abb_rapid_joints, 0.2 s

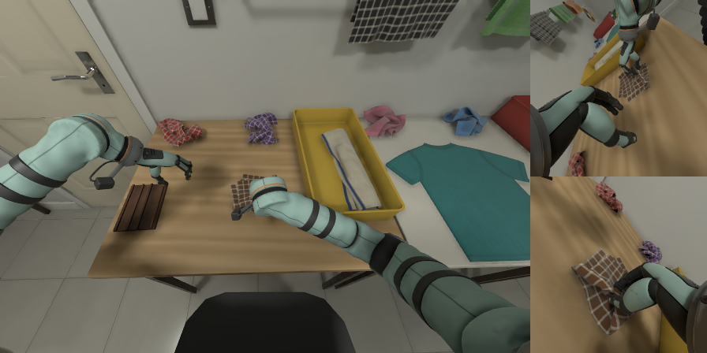R joints 43 15 -51 109 45 -114 92, 436 23 30, 0 0 -100, 98 21 0, 0, tips 14 35 102, 18 47 104, 4 46 103. L joints 34 67 -20 116 112 -81 0, 442 238 132, 0 0 -100, -43 90 0, 44, tips 12 -11 105, 18 -67 105, 3 -68 106. Torso joints 235. Base. Head 0 46. Camera 143 2 551, 59 0 -80, 0 -100 0
T_ROB_R: MoveAbsJ [42.5,14.8,-51.0,109.4,45.0,-114.2,92.2], vmax, fine, tool0;
T_ROB_R: g_MoveTo 0.0;
T_ROB_R: Set_thumb [14.0,35.2,102.5];
T_ROB_R: Set_index [18.2,47.0,104.3];
T_ROB_R: Set_middle [3.6,45.7,103.4];
T_ROB_L: MoveAbsJ [33.6,67.1,-20.3,115.7,111.9,-81.2,-0.1], vmax, fine, tool0;
T_ROB_L: g_MoveTo 43.9;
T_ROB_L: Set_thumb [12.2,-11.1,104.6];
T_ROB_L: Set_index [17.9,-67.5,105.4];
T_ROB_L: Set_middle [3.5,-67.8,105.7];
Set_torso [234.9];
Set_base [0.0,0.0,0.0];
Set_head [-0.1,45.7];

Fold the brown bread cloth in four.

T_ROB_R: MoveAbsJ [42.9,13.8,-49.2,110.6,47.2,-117.9,92.7], vmax, fine, tool0;
T_ROB_R: Set_thumb [17.4,62.3,86.5];
T_ROB_R: Set_index [16.1,27.1,94.2];
T_ROB_R: Set_middle [4.0,38.2,99.4];
T_ROB_L: g_MoveTo 44.3;
T_ROB_L: Set_thumb [12.4,-11.7,104.6];
T_ROB_L: Set_index [17.9,-67.7,105.4];
T_ROB_L: Set_middle [3.5,-67.9,105.7];
Set_base [0.0,0.1,0.0];
